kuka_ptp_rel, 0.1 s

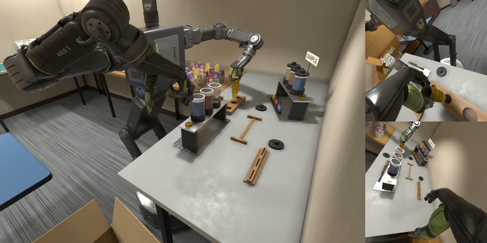R joints 120 81 -97 97 123 -84 -42, 401 -369 366, 0 -1 -100, 46 89 -1, 77, tips 15 1 124, 24 92 125, 6 93 126, -10 40 66, -21 39 59. L joints 90 86 -97 107 124 -89 -102, 297 365 186, 1 0 -100, 51 86 0, 32, tips 15 -22 124, 24 -68 125, 6 -70 125, -10 -41 57, -21 -41 52. Torso joints 464. Base. Camera 683 -686 573, -52 67 -53, 81 58 -6

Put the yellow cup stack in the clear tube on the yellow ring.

R: PTP_REL {A1 -0.55, A2 0.07, A3 0.51, A4 0.07, A5 -0.10, A6 0.03, A7 0.00}
R: GRIP(76.4)
L: PTP_REL {A1 4.65, A2 -0.90, A3 -1.22, A4 1.54, A5 1.73, A6 -1.53, A7 2.82}
L: GRIP(17.5)
L: SET_thumb({thumb_x 0.8, thumb_y -1.1, thumb_z 0.0})
L: SET_little({little_x -0.3, little_y -0.9, little_z -1.0})
